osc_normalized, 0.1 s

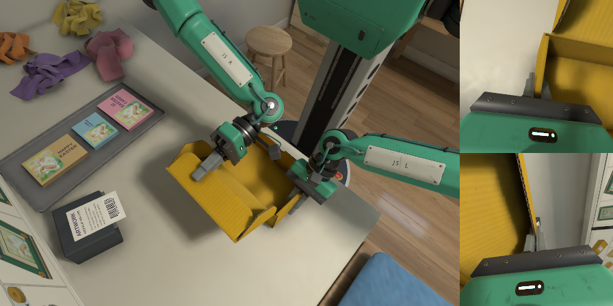R 660 45 167, 95 -1 -31, 31 0 95, 2. L 502 211 26, 54 -1 -84, -2 -100 0, 9. Base. Camera 842 288 710, -42 -37 -83, -71 70 5

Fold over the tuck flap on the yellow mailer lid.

[-0.004, -0.002, 0.055, 0.004, 0.223, 0.000, 0.99, 0.000, 0.000, 0.000, 0.000, 0.000, 0.000, 1.00, 0.000, 0.000, 0.000]
